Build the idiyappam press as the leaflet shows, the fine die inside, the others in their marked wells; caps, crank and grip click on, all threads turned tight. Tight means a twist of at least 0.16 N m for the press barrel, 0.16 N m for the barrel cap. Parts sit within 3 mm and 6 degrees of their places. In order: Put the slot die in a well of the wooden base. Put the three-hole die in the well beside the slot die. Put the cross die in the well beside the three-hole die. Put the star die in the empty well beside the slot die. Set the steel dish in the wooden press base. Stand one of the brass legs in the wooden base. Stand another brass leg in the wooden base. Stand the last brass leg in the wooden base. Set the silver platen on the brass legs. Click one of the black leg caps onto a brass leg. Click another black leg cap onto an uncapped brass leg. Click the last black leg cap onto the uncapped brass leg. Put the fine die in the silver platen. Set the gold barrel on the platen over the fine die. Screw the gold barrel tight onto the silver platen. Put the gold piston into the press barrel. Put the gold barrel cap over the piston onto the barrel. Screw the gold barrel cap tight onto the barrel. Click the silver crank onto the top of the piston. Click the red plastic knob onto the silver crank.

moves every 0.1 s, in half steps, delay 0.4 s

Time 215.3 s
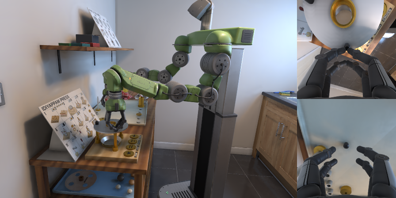C516 R417622623500600500600500505052t518466647i518534646m482534647r482466646e491550600 L461596451500600500595500531003t518509644i518490645m482495642r482505643e534553471

Lt500471480i500544465m500537470r500462469
Lt501470480i500545464m500538469r500462468
Lt501470479i500546462m500539467r500461466
Lt501469479i500546461r500460466
L507530501t501474484i500542468m500535473r500464472
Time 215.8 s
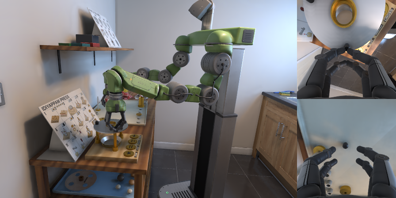C516 R418622623500600500600500505052t518466647i518534646m482534647r482466646e491550600 L461597451498600501595502531003t518508643i518489645m482495642r482505643e533555470

L507506501t500503504i500513497m500505501r500494500
L505490502t500546509i500460507m500453510r500546510
L504488503t500562504i500436502m500436505r500568504
L507486501497498499500t500561497i500427495m500435500r500565500
L514476497497496499500t500532493i500460493
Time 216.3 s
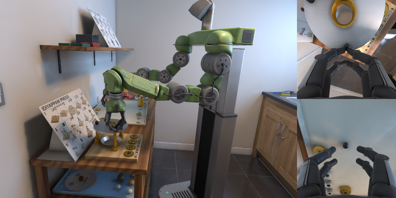C516 R418622623500600500600500505052t518466647i518534646m482534647r482466646e491550600 L461597451498600502595502531003t518508643i518489645m482496642r482505643e534554470

L527472490500492500500t500510496i500487495
L548482479500484500500t500501500i500501500m500495498
L568496466500478500500
L584506454500472500500
L594514451502468499500e563526495
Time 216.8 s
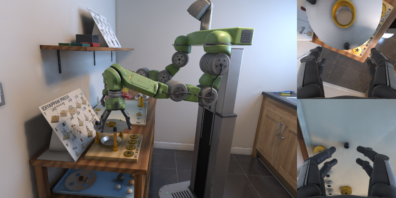C516 R417622623500600500600500505052t518466647i518534646m482534647r482466646e491550600 L461595451500600500595500532124t518570648i518430648m482435650r482566650e534551471

L598518449501466497500
L599522449499468498500
L598524449499468498500
L598530449501466497500
L595532449501466497500
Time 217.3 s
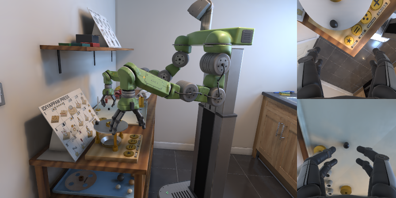C516 R417622623500600500600500505052t518466647i518534646m482534647r482466646e491550600 L479593443499600500586500551126t518574647i518426646m482426647r482574647e548553470

L595534449499466498500
L594534451500466500500
L592534452500468500500
L589536454499470498500
L577534461499472498500
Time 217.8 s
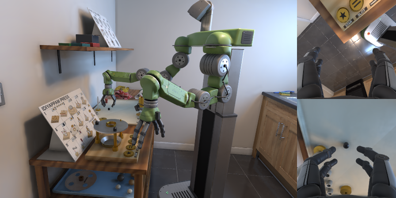C516 R417622623500600500600500505052t518466647i518534646m482534647r482466646e491551600 L504599429500600500567500574126t518574647i518426646m482426647r482574647e564563471

L556528470499478498500
L537520480499486498500
L518510490
hold
hold
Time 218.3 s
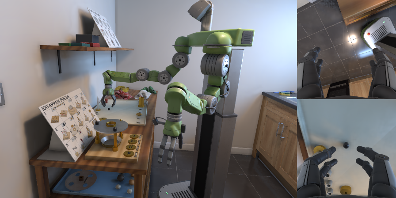C516 R417622623500600500600500505052t518466647i518534646m482534647r482466646e491551600 L527608418500600500543500590126t518574647i518426646m482426647r482574647e574570473

hold
hold
Rt500506500i500495500m500495500r500505500
R504502498
R504516498m500495500
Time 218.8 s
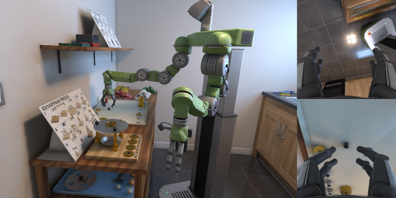C516 R417622623500600500600500505052t518466647i518534646m482534647r482466646e491551600 L531611415500600500537500593126t518574647i518426646m482426647r482574647e575571474

R503532496t500506500i500495500m500495500r500505500
R501536497t500506500i500495500m500495500r500505500
R500530500t500506500m500495500
R502518499t500506500i500496500m500495500r500505500
Rt500506500i500496500m500495500r500505500e506528499 Le494514494
Rt500506500i500496500m500495500
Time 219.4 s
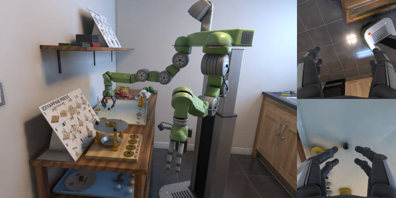C516 R418625622500600500600500505040t518472647i518529646m482528647r482471646e491552600 L531611415500600500537500593126t518574647i518426646m482426647r482574647e575571474

Rt500506500i500496500m500495500r500505500
Rt500506500i500496500m500495500r500505500
Rt500506500i500496500m500495500
Rt500506500i500496500m500495500r500505500
Rt500501499i500501500m500495500r500505500
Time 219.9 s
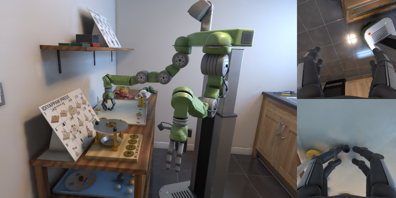C516 R417630622500600500600500505024t518482647i518523646m482521647r482478646e491556600 L531611415500600500537500593126t518574647i518426646m482426647r482574647e575573473

Rt500500499m500495500
Rm500495500r500505500
Ri500499500m500495500r500505500
Ri500499500m500495500r500505500
Rm500495500r500505500
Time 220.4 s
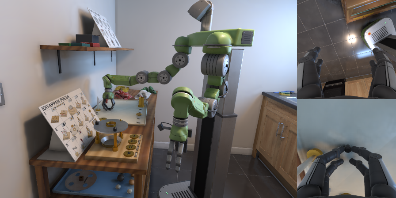C516 R417630622500600500600500505015t518488647i518520647m482514647r482485646e491556600 L531611415500600500537500593126t518574647i518426646m482426647r482574647e575573473

Rm500495500r500505500
Ri500498499m500498499r500501499
Rt500516492i500476490m500477487r500522487
Rt500531481i500456473m500460467r500540468
Rt500539471i500448459m500452452r500548453
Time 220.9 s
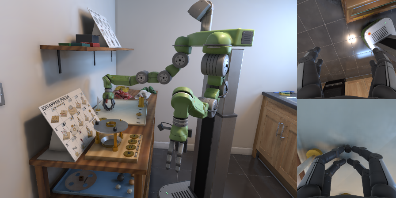C516 R417630622500600500600500505017t518488647i518521647m482507647r482492647e491556600 L531611415500600500537500593126t518574647i518426646m482426647r482574647e575573473

Ri500449460r500547455
Rm500454454
R504494498t500536473e498488501
R505478493498502501500e504494498 Le500496500
R506458485498504501500e509502491
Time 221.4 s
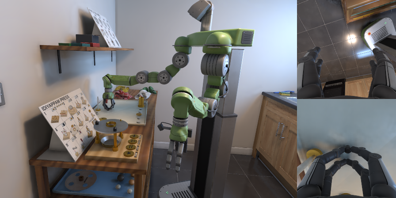C516 R417630622500600500600500505011t518490645i518517645m482504645r482494645e491556600 L531611415500600500537500593126t518574647i518426646m482426647r482574647e575573473

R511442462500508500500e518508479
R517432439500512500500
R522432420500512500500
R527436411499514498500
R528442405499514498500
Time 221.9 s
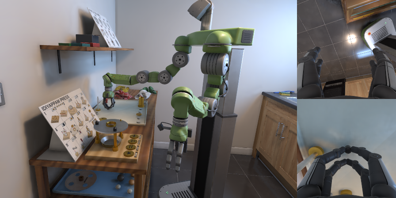C516 R418626621500600499600500504010t518491645i518518645m482504645r482495644e492555599 L531611415500600500537500593126t518574647i518426646m482426647r482574647e575573474

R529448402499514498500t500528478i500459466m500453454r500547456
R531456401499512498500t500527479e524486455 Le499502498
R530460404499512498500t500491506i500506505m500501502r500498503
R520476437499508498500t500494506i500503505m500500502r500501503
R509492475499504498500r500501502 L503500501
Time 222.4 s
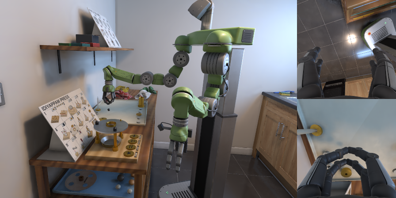C516 R423609601499600500600501492000t518499641i518508642m482504645r482495644e499556589 L531611415500600500537500593126t518574647i518426646m482426647r482574647e575573474

Rt500501502i500499502
Ri500496500r500503499
R501500502500500500500i500495500
R503498501i500494500
Rt500513494i500483492m500481490r500520490
